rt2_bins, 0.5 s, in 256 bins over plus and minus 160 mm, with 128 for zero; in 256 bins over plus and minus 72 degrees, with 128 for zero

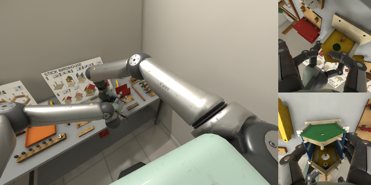R 631 7 67, 0 0 -100, 35 -94 0, 88, tips 0 -54 144, 23 51 146, 0 51 147, -23 51 146. L 571 -34 99, 82 -13 -56, -25 79 -55, 29, tips 0 24 129, 23 -100 132, 0 -23 131, -23 -101 131. Base. Camera 129 -31 682, 62 -27 -74, -39 -92 0

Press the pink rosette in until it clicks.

0 128 128 128 128 128 128 107 128 128 128 128 128 128 128 128 128 128 127 128 143 132 129 128 129 128 196 128 128 128 128 128 128 128 128 128 128 128 128 128 128 128
